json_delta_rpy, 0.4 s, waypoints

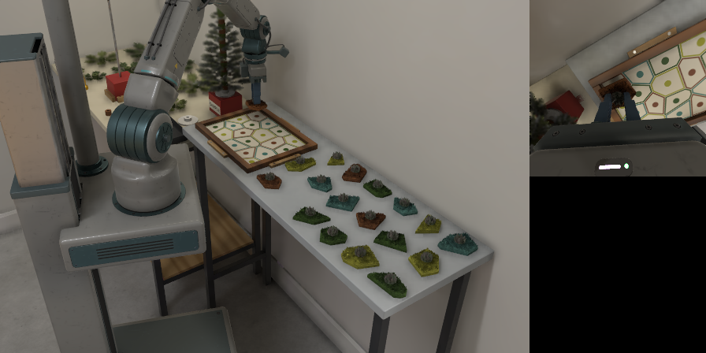R 405 472 851, 0 -1 -100, -3 -100 0, 21. Camera 96 -1091 1621, 17 81 -55, 98 -21 -1

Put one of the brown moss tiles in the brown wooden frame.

{"arm": {"position": {"x": 1.3, "y": 0.2, "z": -13.2}, "grip": 0.18}}
